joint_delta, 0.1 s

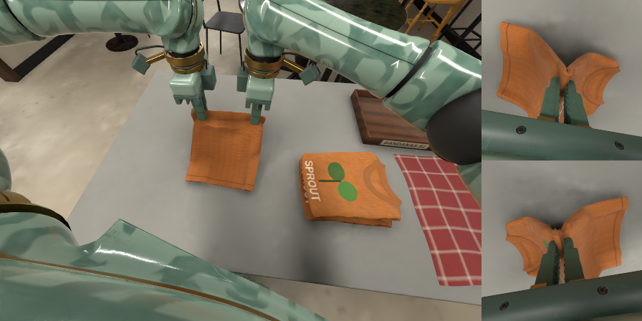R joints 101 -10 -82 67 126 -117 10, 489 122 134, -2 4 -100, -96 -27 1, 8. L joints 115 58 -100 120 128 -102 19, 453 244 134, 2 -4 -100, 96 28 1, 8. Torso joints 236. Base. Camera 175 27 456, 49 21 -84, 39 -92 0

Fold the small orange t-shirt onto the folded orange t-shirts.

R528497507491535480509499 L532497505492546471508499 B500500500
